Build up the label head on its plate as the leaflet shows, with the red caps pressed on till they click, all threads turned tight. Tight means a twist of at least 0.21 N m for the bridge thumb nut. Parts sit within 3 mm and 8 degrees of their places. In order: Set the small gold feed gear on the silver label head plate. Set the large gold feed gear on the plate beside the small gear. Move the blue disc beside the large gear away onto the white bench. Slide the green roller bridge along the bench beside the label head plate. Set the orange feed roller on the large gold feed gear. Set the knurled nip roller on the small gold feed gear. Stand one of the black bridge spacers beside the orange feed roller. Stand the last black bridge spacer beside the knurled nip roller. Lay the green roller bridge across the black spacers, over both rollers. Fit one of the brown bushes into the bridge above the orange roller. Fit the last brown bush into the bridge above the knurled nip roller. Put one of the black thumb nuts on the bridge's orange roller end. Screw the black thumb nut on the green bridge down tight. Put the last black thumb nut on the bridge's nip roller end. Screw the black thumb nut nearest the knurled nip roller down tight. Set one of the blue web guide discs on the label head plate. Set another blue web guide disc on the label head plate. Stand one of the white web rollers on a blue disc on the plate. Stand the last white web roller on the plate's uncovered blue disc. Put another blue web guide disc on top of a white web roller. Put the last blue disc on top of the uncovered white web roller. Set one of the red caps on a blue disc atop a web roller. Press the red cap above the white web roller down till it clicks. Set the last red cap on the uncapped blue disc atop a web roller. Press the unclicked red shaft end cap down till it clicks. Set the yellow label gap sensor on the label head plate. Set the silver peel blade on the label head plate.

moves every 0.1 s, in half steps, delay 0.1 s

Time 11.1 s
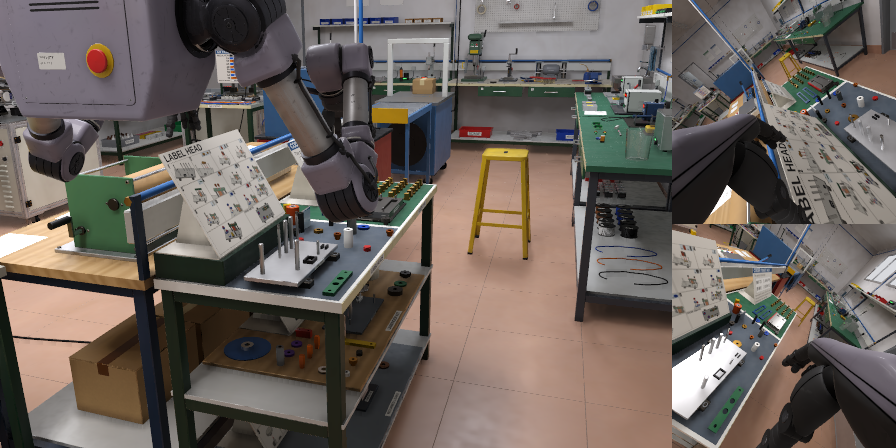C518 R500569602500600500533500594096t515488623i526605624m505606625r484606622l460602603e505573518 L401563650500600500467500405096t515512623i526395624m505394625r484394622l460398603e348567584

hold
L496488483505502503500
L492470460513506506500
L483468433520508510500
L473484415520510513500
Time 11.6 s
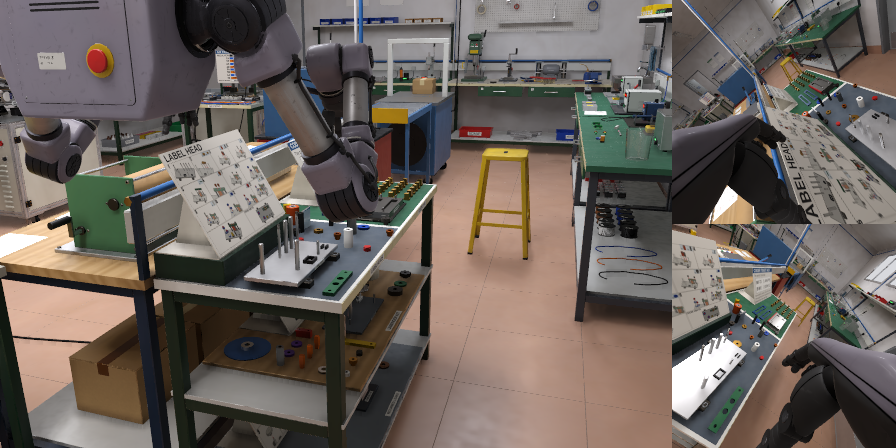C518 R500569602500600500533500594096t515488623i526605624m505606625r484606622l460602603e505573518 L400560646498600504466504406096t515512623i526395624m505394625r484394622l460398603e347568583

L471504418516510512500
L474520436510510511500
L484520462505506508500
L493510484
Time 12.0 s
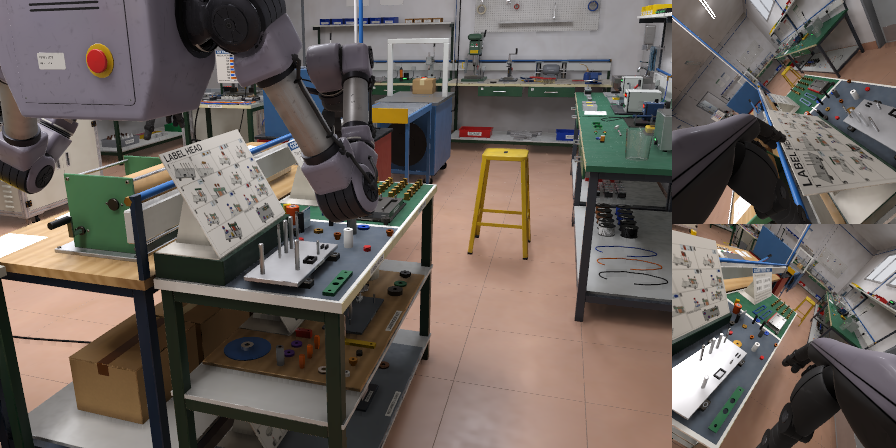C518 R500569602500600500533500594096t515488623i526605624m505606625r484606622l460602603e505573518 L394561630490598518458512410096t515512623i526395624m505394625r484394622l460398603e336570573

hold
hold
hold
hold
R501500503502500501500
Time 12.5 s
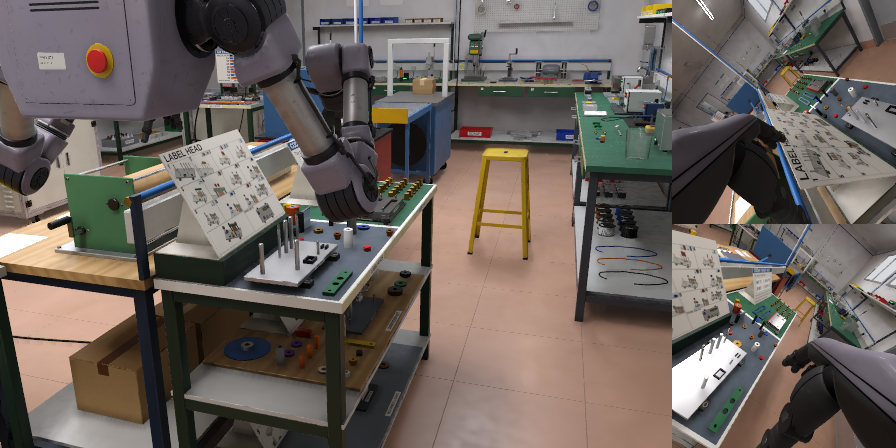C518 R500569602500600500533500594096t515488623i526605624m505606625r484606622l460602603e505573518 L393561629490598518458512410096t515512623i526395624m505394625r484394622l460398603e334571571

R501500506504502505500
R503502511506504506500
R503502514508504510500
R503502518512506515500
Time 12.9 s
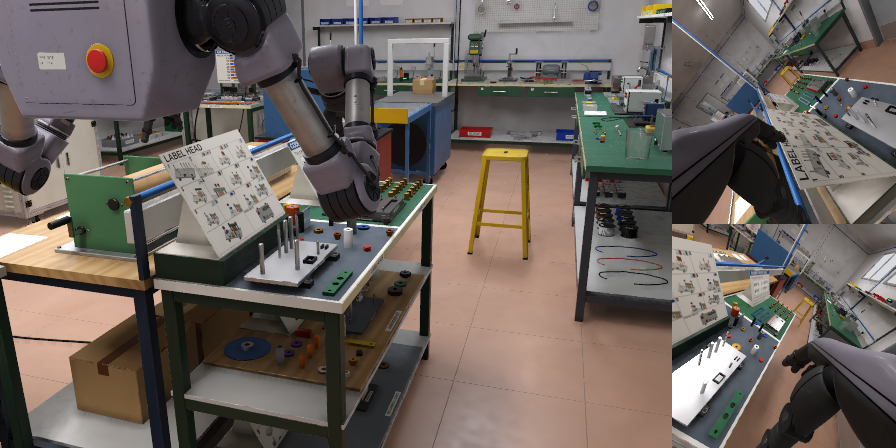C518 R500569603498600502534499594096t515488623i526605624m505606625r484606622l460602603e506573517 L393561629490598518458512410096t515512623i526395624m505394625r484394622l460398603e334571572

R505502522514508518500
R506502525515510521500
R507500526517512525500
R509496527520514532500
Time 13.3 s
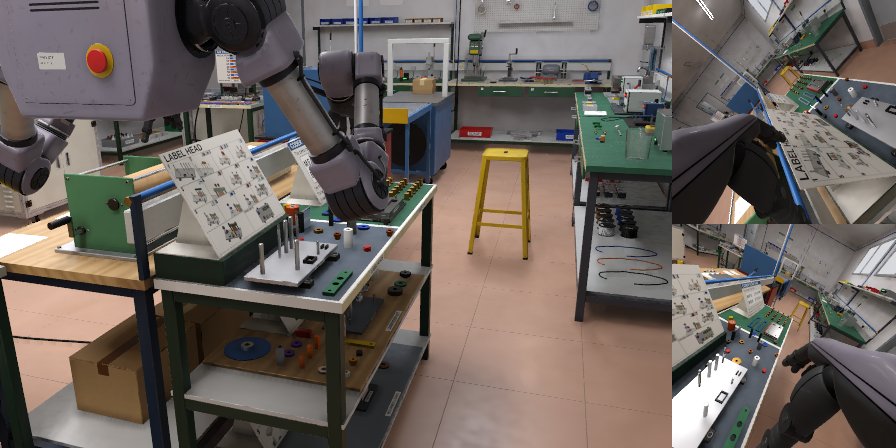C518 R501570609484598514541494591096t515488623i526605624m505606625r484606622l460602603e509572515 L393561629490598518458512410096t515512623i526395624m505394625r484394622l460398603e334571572

R513492529522516537500
R516486531525518544500
R517480529525522551500
R513470525526526564500
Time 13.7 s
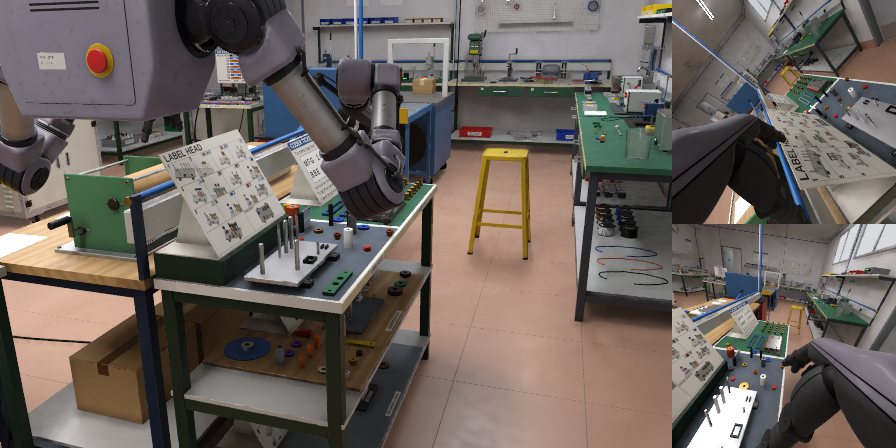C518 R503567615460586532553493584096t515488623i526605624m505606625r484606622l460602603e515569510 L393561629490598518458512410096t515512623i526395624m505394625r484394622l460398603e334571572

R503456521526528580500
R488444511522526594500
R471432501517522609500
R461426490511516618500
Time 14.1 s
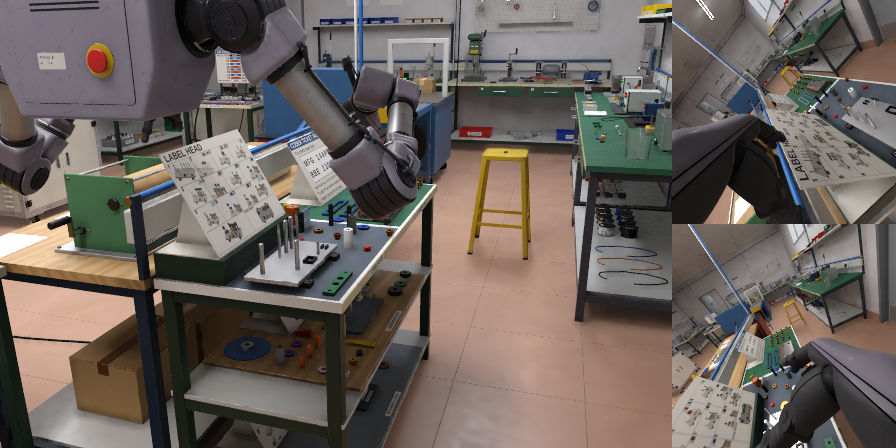C518 R501555620428543554566517573096t515488623i526605624m505606625r484606622l460602603e520567503 L393561629490598518458512410096t515512623i526395624m505394625r484394622l460398603e334571572

R464420482505512628500
R474418477498508635500
R495420474494504642500
R515428472489500651500
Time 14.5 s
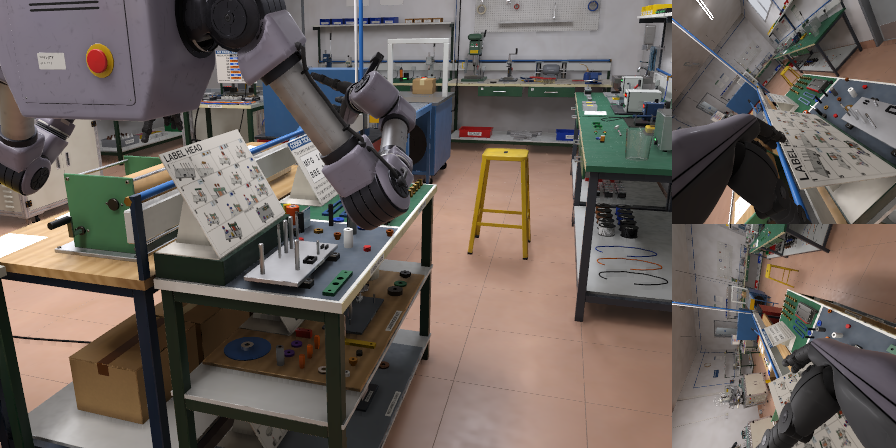C518 R495535616428469562532565569096t515488623i526605624m505606625r484606622l460602603e516569498 L393561629490598518458512410096t515512623i526395624m505394625r484394622l460398603e334571572

R539444472482496654500
R554466474480492653500
R567486476478490661500
R573510477477486662500
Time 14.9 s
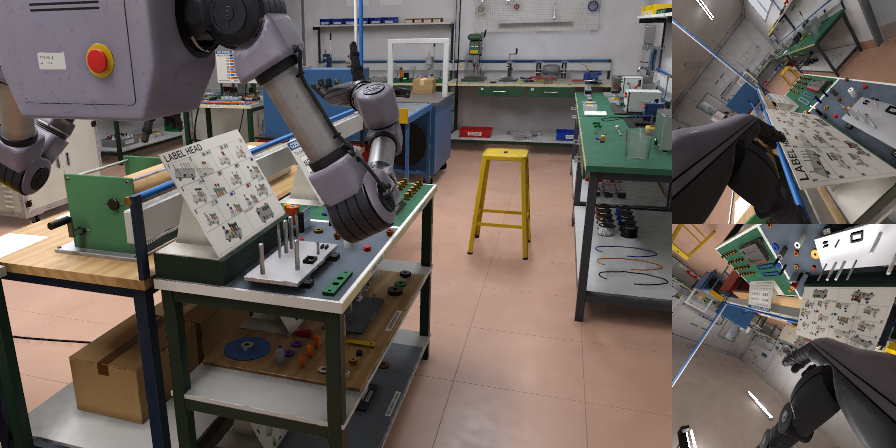C518 R507524611490428569450563559096t515488623i526605624m505606625r484606622l460602603e510573492 L393561629490598518458512410096t515512623i526395624m505394625r484394622l460398603e334571572

R574532480479484663500
R578550485480484664500
R582562492484494658500
R594562504486510640500
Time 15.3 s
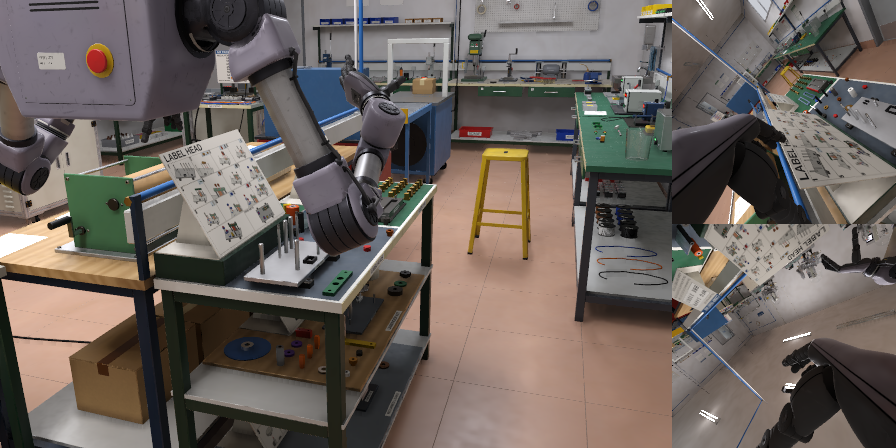C518 R526533608550469581414481547096t515488623i526605624m505606625r484606622l460602603e503576485 L393561629490598518458512410096t515512623i526395624m505394625r484394622l460398603e334571572

R593548513484526601500
R588532517482534567500
R579524514479538548500
R567526509476536542500
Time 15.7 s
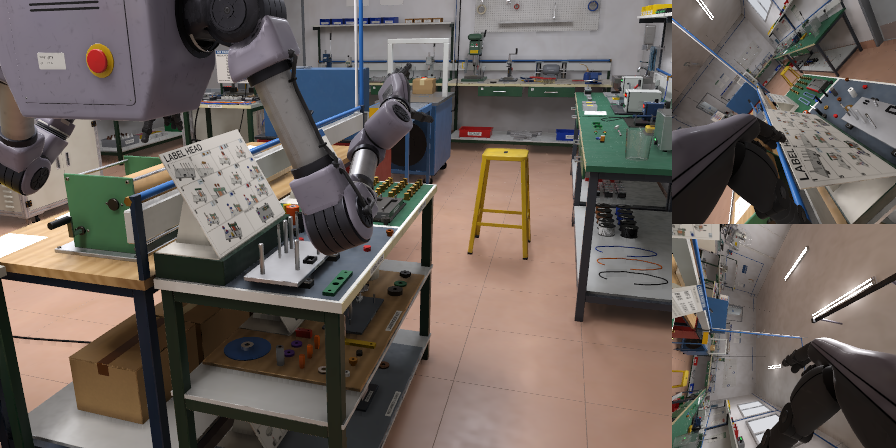C518 R546545610569520570453439564096t515488623i526605624m505606625r484606622l460602603e501577488 L393561629490598518458512410096t515512623i526395624m505394625r484394622l460398603e334571572

R554528503475532541500
R543530499474528538500
R531530496474524538500
R519532496474522538500
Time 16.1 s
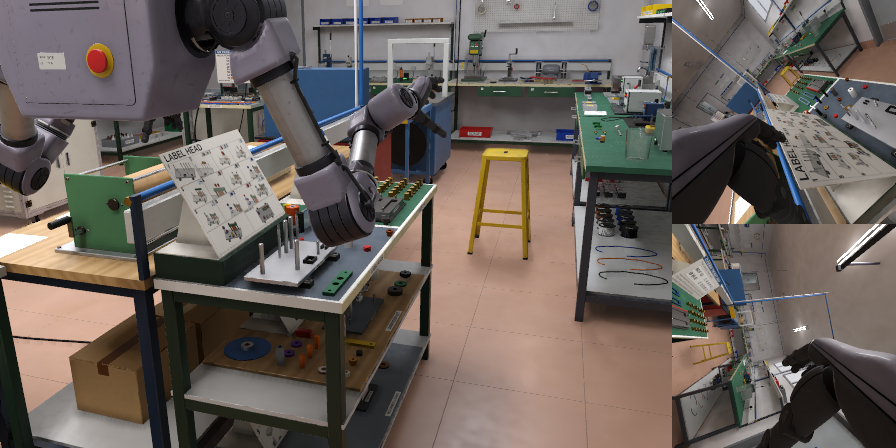C518 R557553609571552548487443581096t515488623i526605624m505606625r484606622l460602603e502577498 L393561629490598518458512410096t515512623i526395624m505394625r484394622l460398603e334571572

R510530492475518536500
R500530493475514536500
R493528493477512537500
R483528497479510541500
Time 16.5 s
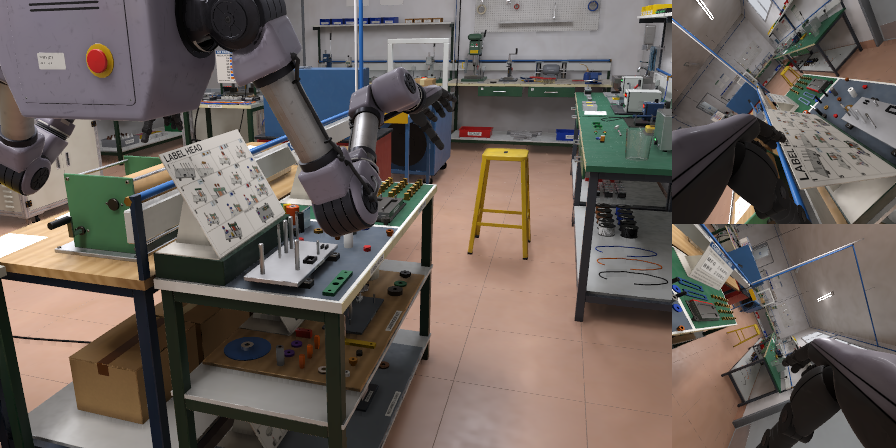C518 R558561607557577528511459590096t515488623i526605624m505606625r484606622l460602603e504576506 L393561629490598518458512410096t515512623i526395624m505394625r484394622l460398603e334571572

R478526498482508541500
R474522500482506541500
R471518501484506542500
R468514502486504538500
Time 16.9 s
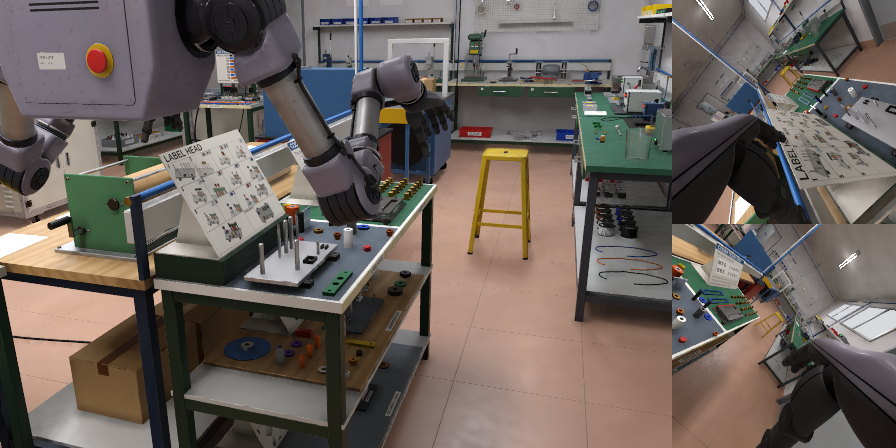C518 R552567606533593514526476594096t515488623i526605624m505606625r484606622l460602603e506574514 L393561629490598518458512410096t515512623i526395624m505394625r484394622l460398603e334571571

R469510500487504532500
R471504501489502529500
R476502501489502526500
R481500500490502520500
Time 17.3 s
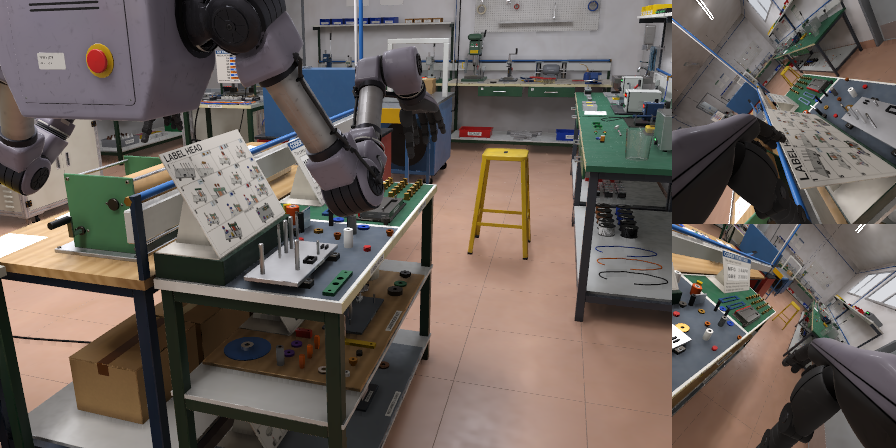C518 R546569606513599506531490594096t515488623i526605624m505606625r484606622l460602603e507571520 L393561629490598518458512410096t515512623i526395624m505394625r484394622l460398603e334571571

R484500499492502516500
R488500497495500511500
R494500499497500505500
hold
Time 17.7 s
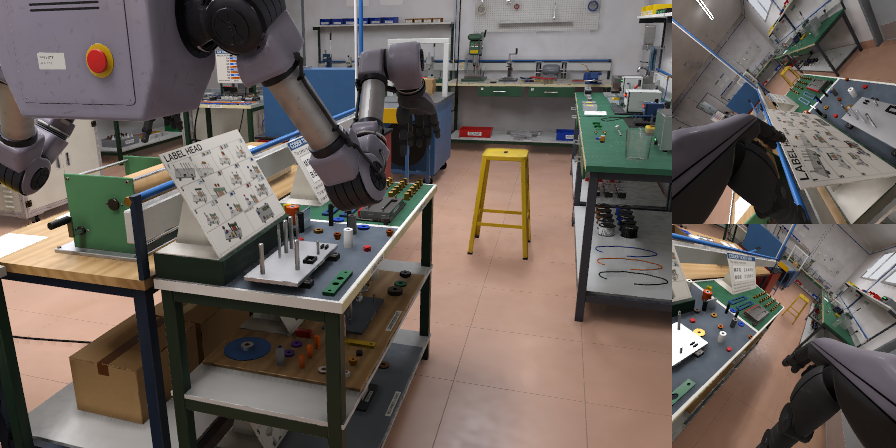C518 R542569606500600500533500594096t515488623i526605624m505606625r484606622l460602603e509570523 L393561629490598518458512410096t515512623i526395624m505394625r484394622l460398603e334571572

hold
hold
R503510492500508500500
R508522484500516500500
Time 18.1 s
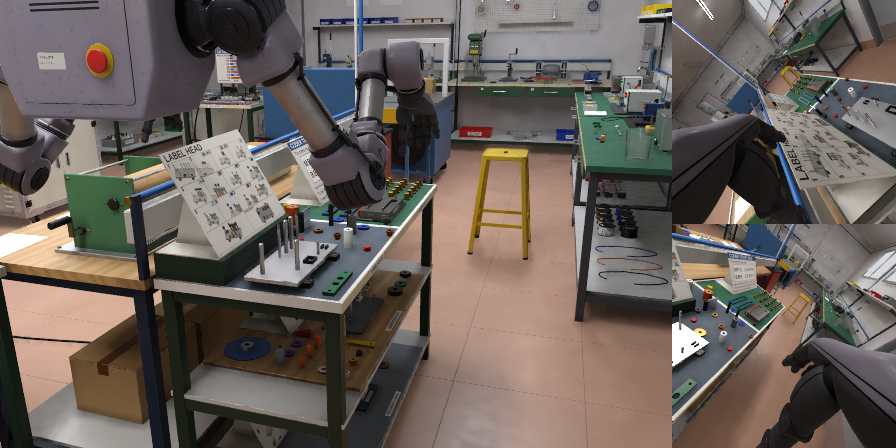C518 R542569606500600500533500594096t515488623i526605624m505606625r484606622l460602603e509569524 L393561629490598518458512410096t515512623i526395624m505394625r484394622l460398603e334571572

R511536474500526500500
R515542472503532499500
R516550467503536499500
R517554466501538498500
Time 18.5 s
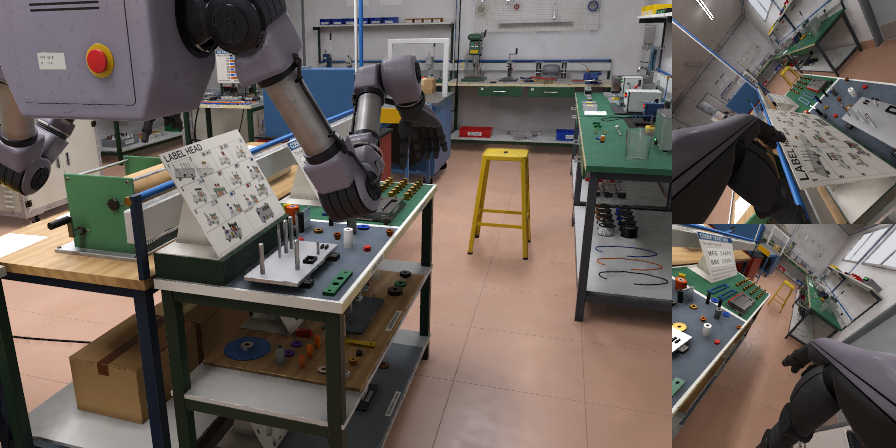C518 R544577601500600501552499586096t515488623i526605624m505606625r484606622l460602603e506573518 L393561629490598518458512410096t515512623i526395624m505394625r484394622l460398603e334571572

R516556467500538500500
R516558467500540500500
R517560466501540498500
R518564464501540498500
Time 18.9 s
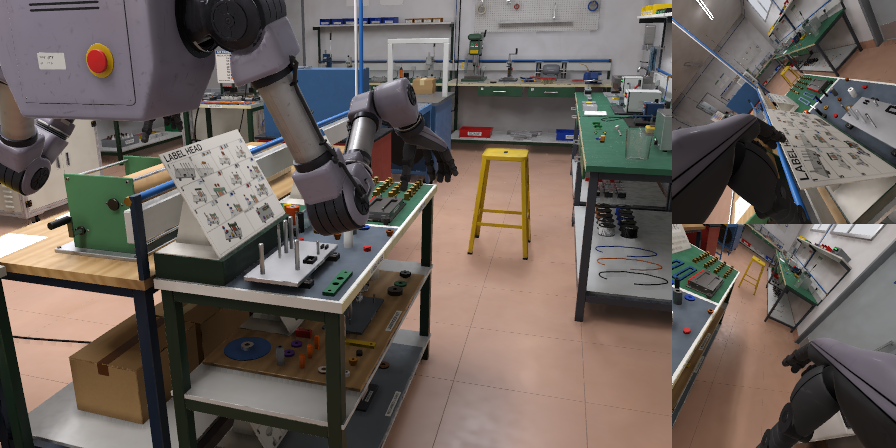C518 R548589593501600501574499568096t515488623i526605624m505606625r484606622l460602603e501577510 L393561629490598518458512410096t515512623i526395624m505394625r484394622l460398603e334571572

R517566466499538497500
R517566466499538497500
R516570467501538498500
R516578467501536498500
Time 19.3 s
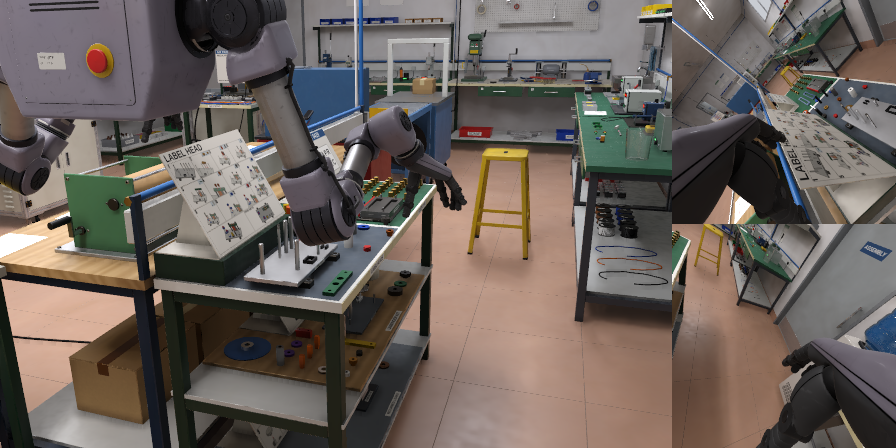C518 R551603586502600501590497544096t515488623i526605624m505606625r484606622l460602603e495580505 L393561629490598518458512410096t515512623i526395624m505394625r484394622l460398603e334571572

R515582472501534498500
R513584475499530497500
R509576482498520499500
R505562489500512500500
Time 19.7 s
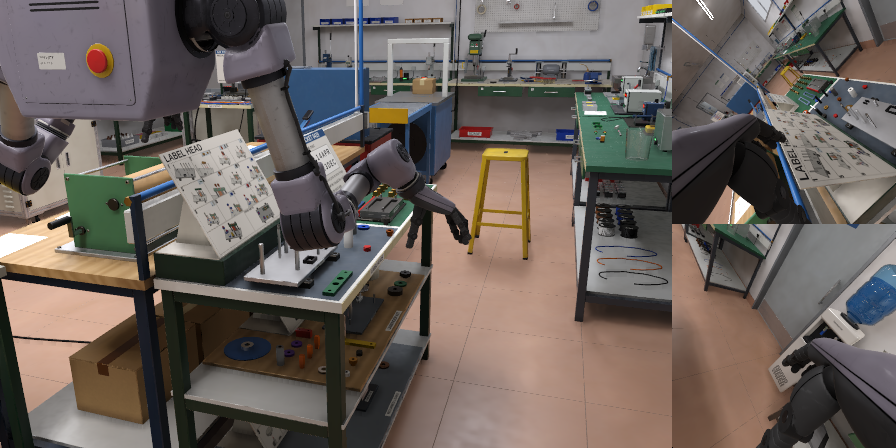C518 R554618581503600501597496524096t515488623i526605624m505606625r484606622l460602603e490581502 L393561629490598518458512410096t515512623i526395624m505394625r484394622l460398603e334571572

R502534497
hold
R500500500
hold
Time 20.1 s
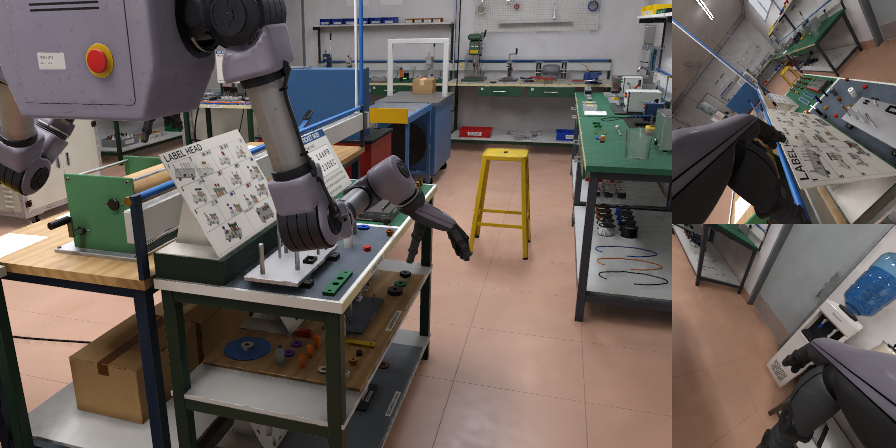C518 R555626579503600501598497519096t515488623i526605624m505606625r484606622l460602603e489582502 L393561629490598518458512410096t515512623i526395624m505394625r484394622l460398603e334571572

hold
B500497504
B501493510
B502487518
B504481526
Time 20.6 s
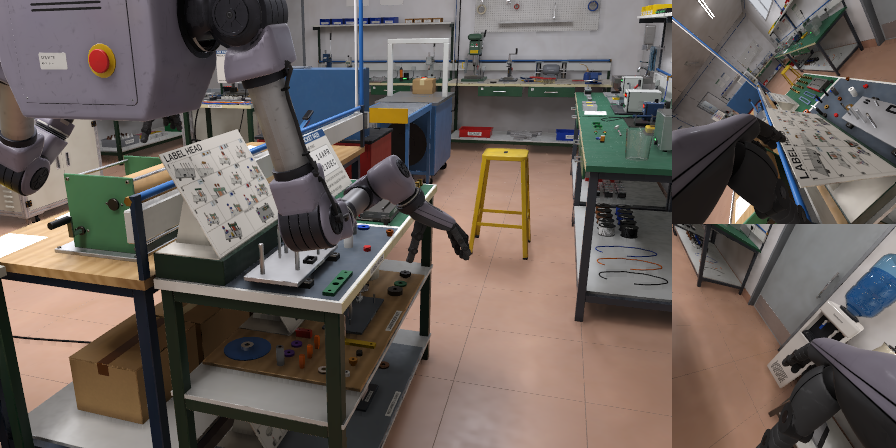C518 R555626581503600501598496520096t515488623i526605624m505606625r484606622l460602603e490582503 L393561628489598518459512410096t515512623i526395624m505394625r484394622l460398603e334571570

B505475534
B505471540
B506467547
B508462555
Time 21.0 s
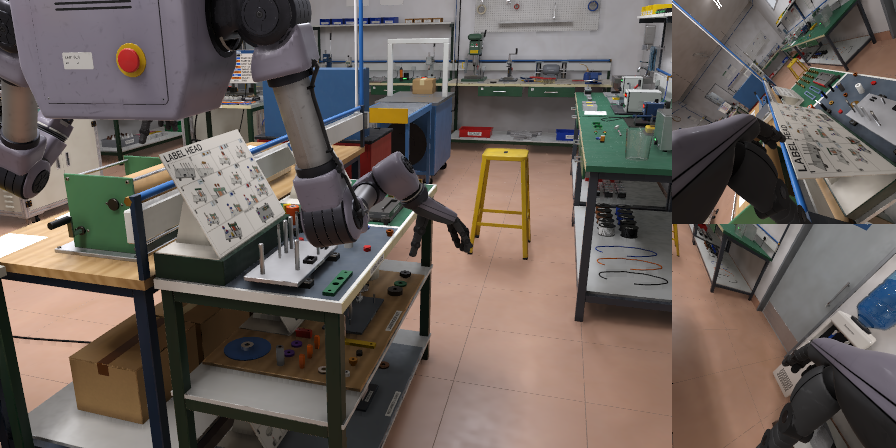C518 R557626592503600501596496529096t515488623i526605624m505606625r484606622l460602603e500582509 L391561625488598517467512406096t515512623i526395624m505394625r484394622l460398603e338571562

B509458559
B510453566
B510450571
B511447576
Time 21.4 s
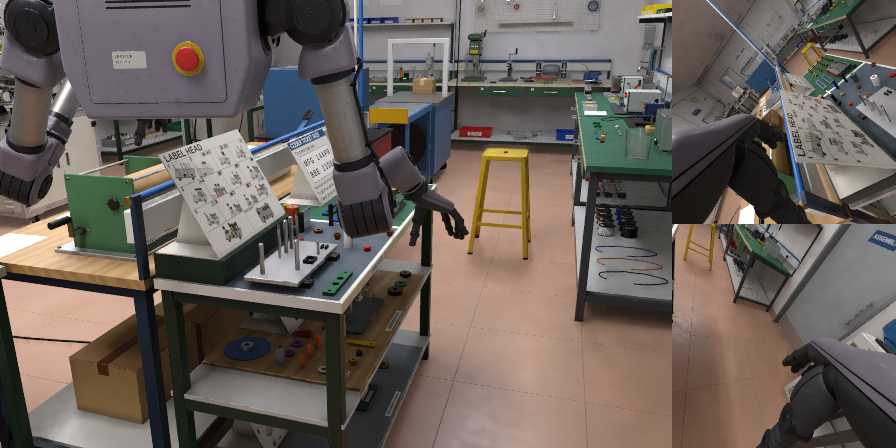C518 R558626611503600502590496543096t515488623i526605624m505606625r484606622l460602603e515582522 L389561619486598515481512403096t515512623i526395624m505394625r484394622l460398603e347570547

B512444579
B513442582
B514440584
B514439586
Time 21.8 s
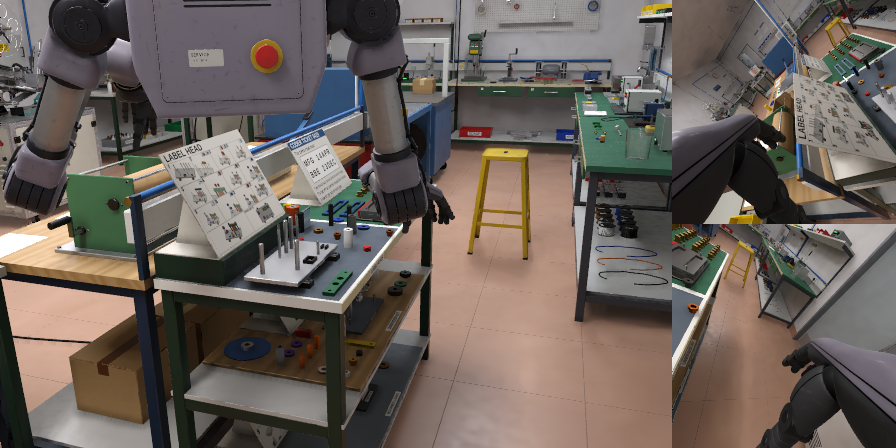C518 R553626642503600502577496564096t515488623i526605624m505606625r484606622l460602603e533582543 L388561608483598511506512401096t515512623i526395624m505394625r484394622l460398603e363570529

B514439586
L500500500499500502500 B514439587
B514439586
L499500502 B514440585
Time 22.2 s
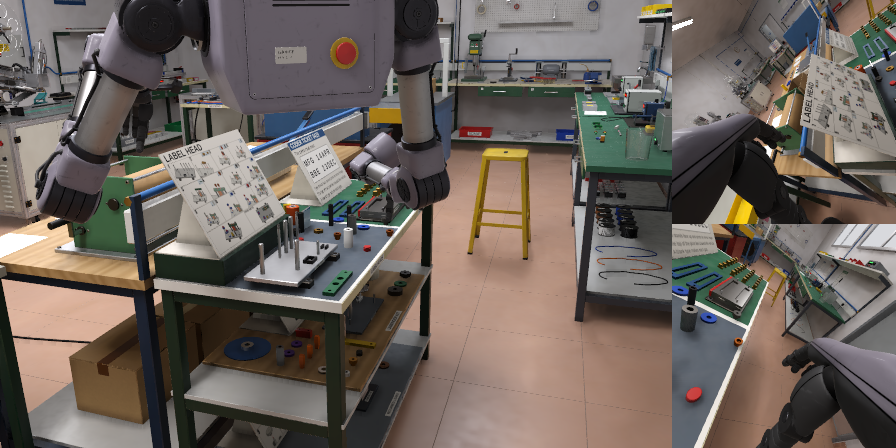C518 R541626672502600503558496581096t515488623i526605624m505606625r484606622l460602603e546582571 L390561597480598506531512406096t515512623i526395624m505394625r484394622l460398603e386571515

B514441585
B513444580
B512445577
B511447574
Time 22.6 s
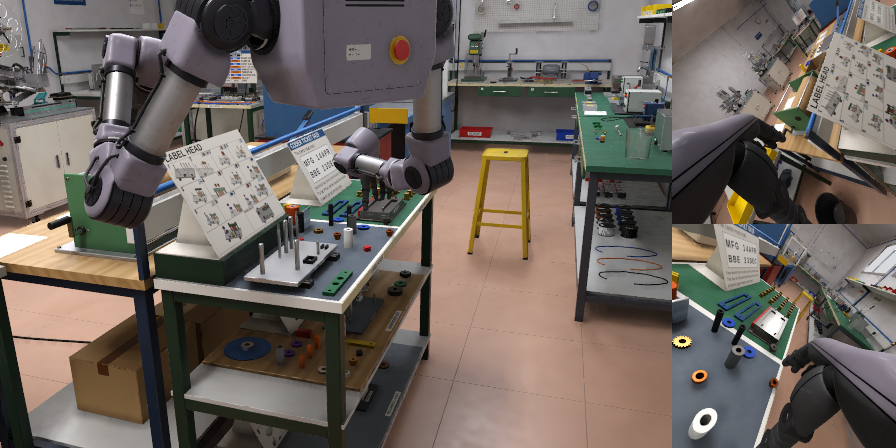C518 R522626697501600503537496593096t515488623i526605624m505606625r484606622l460602603e552582600 L394561588479598501553512416096t515512623i526395624m505394625r484394622l460398603e410571507

B511451570
B510455565
B509459559
B507462554
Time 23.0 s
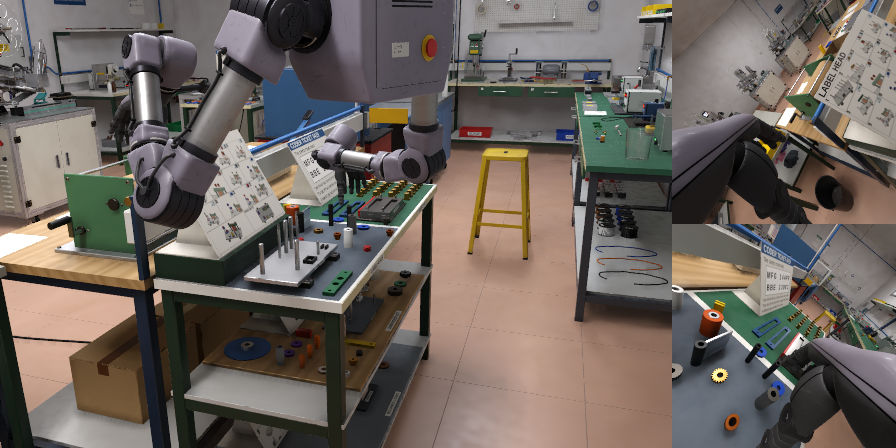C518 R502626714501600504517496599096t515488623i526605624m505606625r484606622l460602603e551582625 L399561581480598496569512429096t515512623i526395624m505394625r484394622l460398603e432571505

B506466547
B505471540
B504476533
B503481526
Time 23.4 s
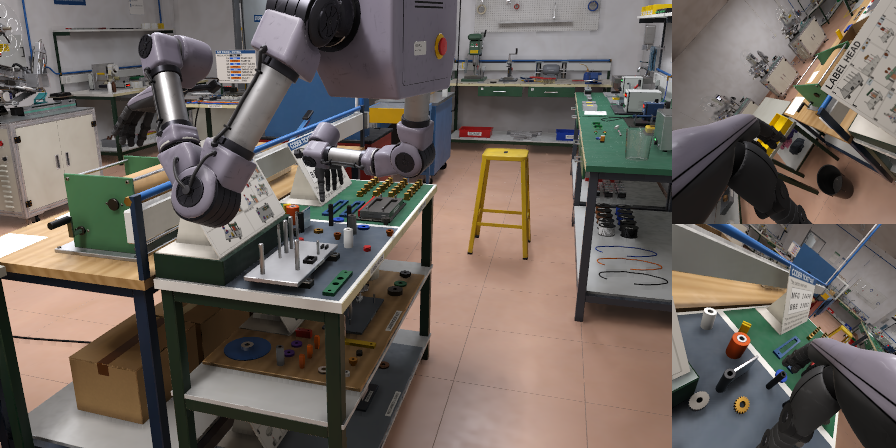C518 R488626722500600504504496600096t515488623i526605624m505606625r484606622l460602603e547582642 L403561577480598494578512438096t515512623i526395624m505394625r484394622l460398603e446571506

B502487518
B502493511
hold
hold
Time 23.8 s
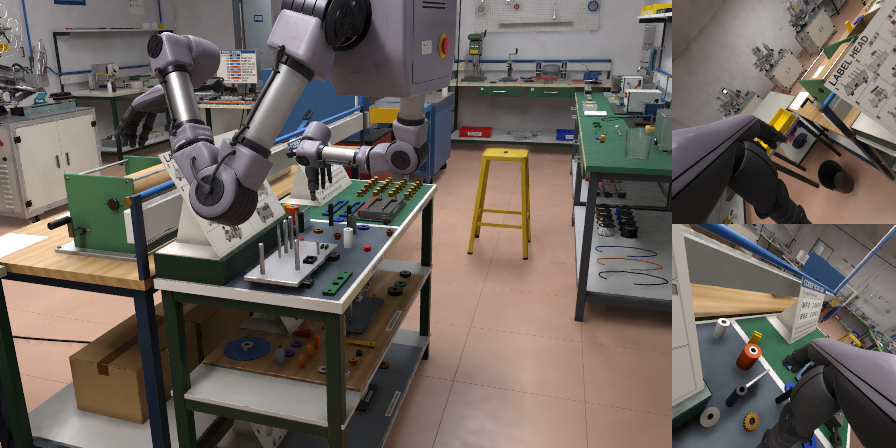C518 R480626726500600504497496600096t515488623i526605624m505606625r484606622l460602603e545582649 L405561575481598492582512444096t515512623i526395624m505394625r484394622l460398603e453571507

hold
hold
hold
hold
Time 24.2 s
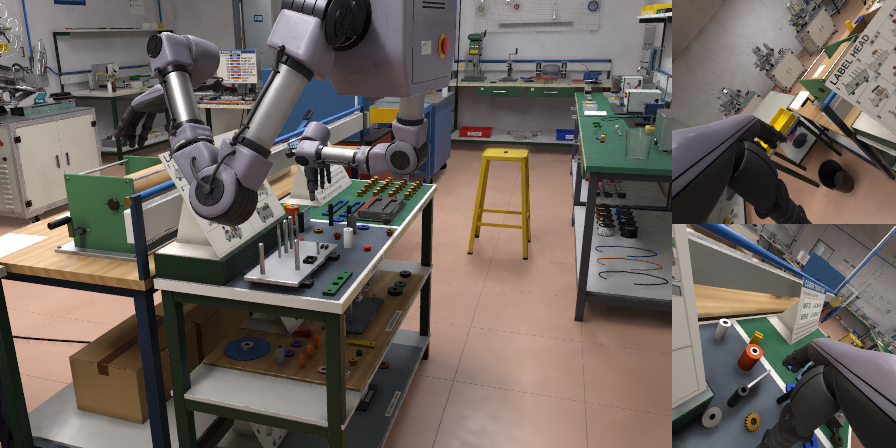C518 R479626726500600504497496600096t515488623i526605624m505606625r484606622l460602603e545582649 L405561574481598492582512444096t515512623i526395624m505394625r484394622l460398603e452571507

hold
Rr500495501
Rr502472499l503485506
Rr505441477l510454501
Rr504441451l513438477
Rr502466451l509454453
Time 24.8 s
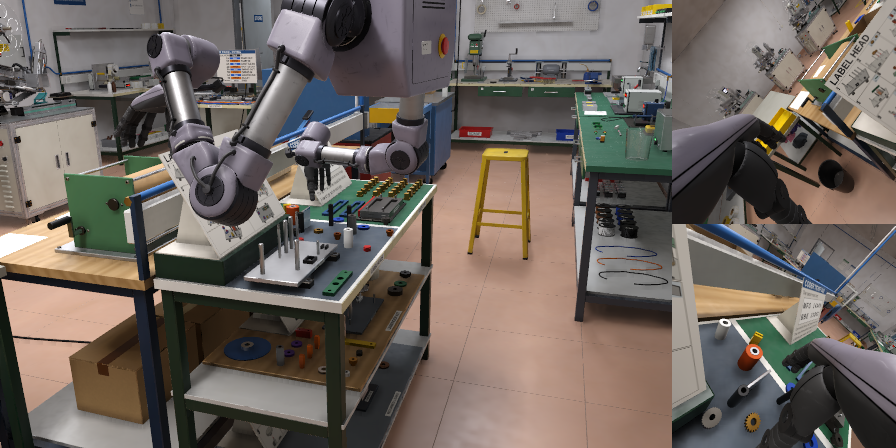C518 R479626726500600504497496600096t515488623i526605624m505606625r487575619l464584609e545582649 L405561575481598492582512444096t515512623i526395624m505394625r484394622l460398603e452571507

Rr500491467l503481459
hold
Rr500500495l500499494
R500506500500498500500t500503501i500498501m500497500l500500496
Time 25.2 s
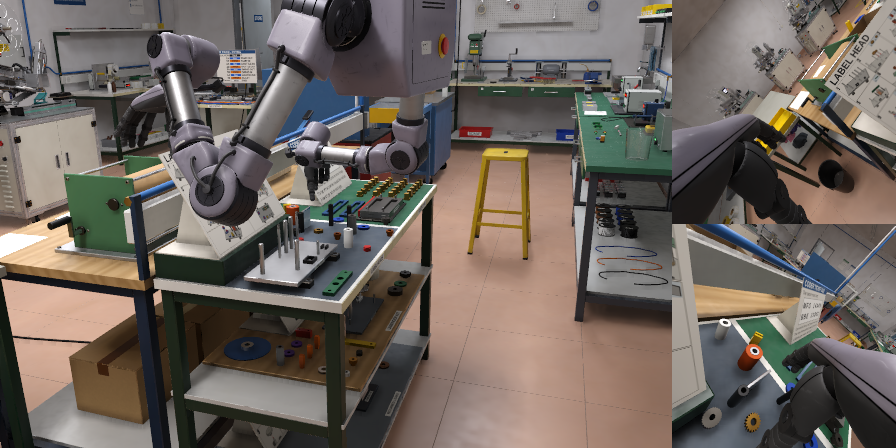C518 R479626726500600504497496600096t515488623i526605624m505606625r489540568l473537564e545582649 L405561575481598492582512444096t515512623i526395624m505394625r484394622l460398603e452571507

R503522499500494500500t500506501i499494501m500494500
R507542500500488500500t500509501i499491501m500491500
R512562500500484500500t500510500i499490500m500489500
R510570499500484500500t500510500i499490500m500489500
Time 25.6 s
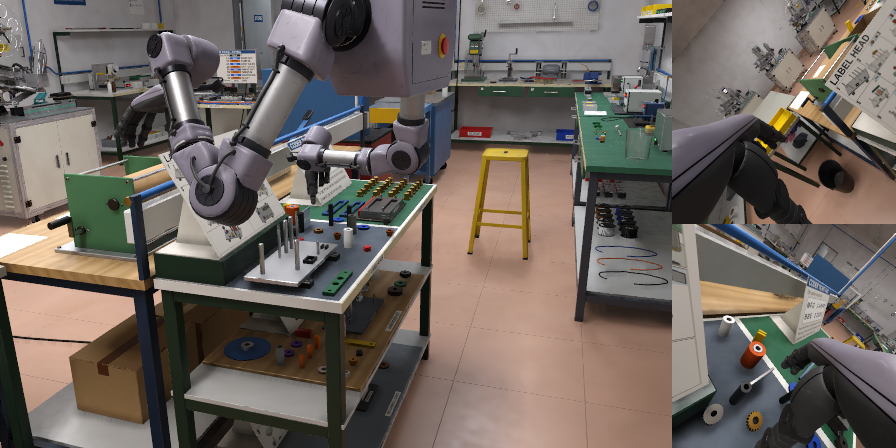C518 R480631726500600504492496600091t515494624i525599626m505601625r489540567l473537560e546582649 L405561575481598492582512444096t515512623i526395624m505394625r484394622l460398603e452571507

R508566498502486501500t500511500i499490500m500489500
R506554499502490501500t500511500i499490500m500489500
R504538500500494500500t500511500i499489500m500489500
R500522500t500511500i499489500m500489500
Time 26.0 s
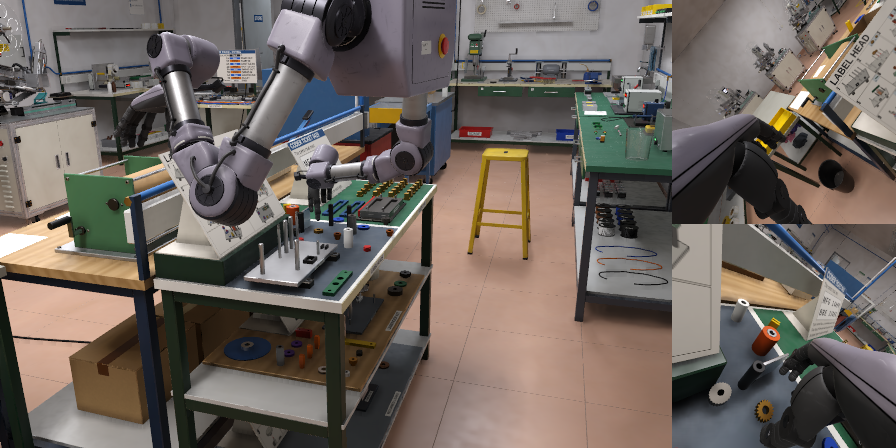C518 R482644726499600504482496598065t515507624i524586626m505587625r489540567l473537560e548582648 L405561574481598492582512444096t515512623i526395624m505394625r484394622l460398603e452571507

R500512500t500507500i500497500m500497500r500500499l500500499
R500506500t500499500i500499500m500499500l500501500
Rt500499500i500498500m500498500
Rt500502500
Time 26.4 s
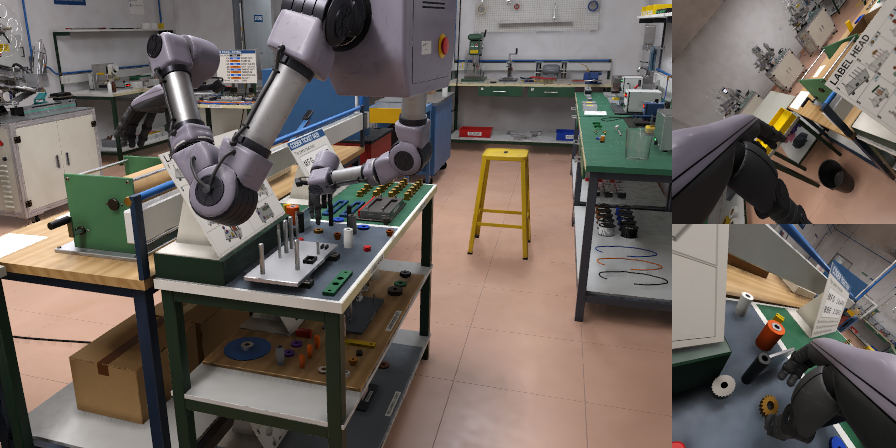C518 R482647726499600504481496598048t515516624i523579626m505579625r489540566l473537559e547582648 L405561574481598492582512444096t515512623i526395624m505394625r484394622l460398603e452571507

Rt501514499i499493499m500494499r500500499l500500499
Rt500501500i500499500m500499500r500500501l500499500
Rt499500500r500500501
hold
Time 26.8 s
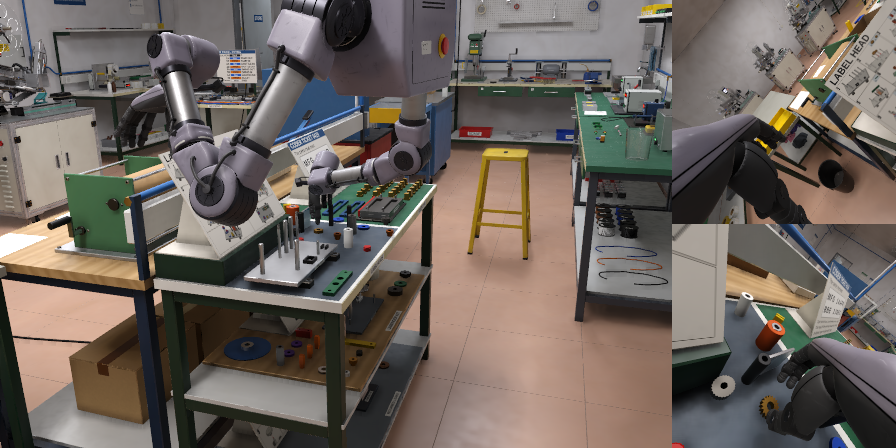C518 R482647726499600504481496598037t516522624i523573625m505574625r489540565l473538559e547582648 L405561575481598492582512444096t515512623i526395624m505394625r484394622l460398603e452571507

R503504499i500501500
R507510497
R508520495500498500500
R505534496
